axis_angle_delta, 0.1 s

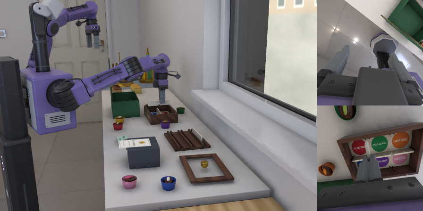R 628 -105 87, 1 0 -100, -38 -92 0, 4. L 441 333 369, 0 0 -100, 0 -100 0, 94. Base. Camera -341 -1511 509, 54 80 -25, 83 -56 -2

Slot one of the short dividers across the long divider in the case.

right position: 0.0 -0.1 -1.8; gripper: 0.0
left position: 0.0 0.0 0.0
base: 0.0 0.0 0.0
